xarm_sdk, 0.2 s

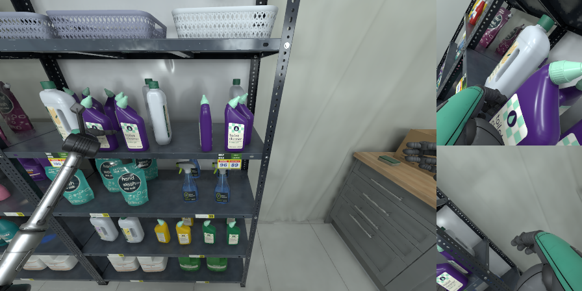R 331 -389 147, 55 80 -25, 82 -57 0, 96, tips 15 -17 120, 21 111 122, 4 112 123, -13 112 119, -28 109 99. L 632 482 77, 96 0 -27, 0 -100 -1, 86, tips 16 5 124, 21 -95 126, 4 -96 125, -13 -96 121, -27 -92 108. Base. Camera 94 1 299, 89 1 -46, 1 -100 0
right.set_servo_cartesian([331.0, -388.7, 146.7, 180.0, -75.4, 55.3])
right.set_gripper_position(850)
right.move_thumb(15.5, -17.2, 120.4)
right.move_index(20.9, 110.7, 121.6)
right.move_middle(4.3, 111.5, 123.1)
right.move_ring(-12.9, 111.8, 119.0)
right.move_little(-28.0, 109.0, 99.1)
left.set_servo_cartesian([631.9, 481.9, 76.6, -178.4, -74.3, -1.5])
left.set_gripper_position(759)
left.move_thumb(16.2, 5.4, 124.1)
left.move_index(21.0, -95.0, 125.7)
left.move_middle(3.9, -95.5, 125.4)
left.move_ring(-12.5, -95.9, 121.3)
left.move_little(-27.4, -92.2, 108.1)
base.move(0.0, 0.0, 0.0)

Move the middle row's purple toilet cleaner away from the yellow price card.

right.set_servo_cartesian([330.6, -388.6, 146.9, 180.0, -75.6, 55.4])
right.move_thumb(15.4, -17.1, 120.4)
right.move_index(20.8, 110.4, 121.5)
right.move_middle(4.4, 110.8, 123.4)
right.move_ring(-12.8, 111.2, 119.4)
right.move_little(-28.2, 109.3, 98.9)
left.set_servo_cartesian([606.6, 481.9, 90.9, -178.3, -74.6, -1.9])
left.set_gripper_position(847)
left.move_thumb(15.2, 17.1, 120.6)
left.move_index(21.0, -108.1, 122.7)
left.move_middle(3.9, -108.9, 124.0)
left.move_ring(-12.5, -107.2, 120.4)
left.move_little(-27.9, -105.9, 101.5)
base.move(0.0, -0.1, 0.0)
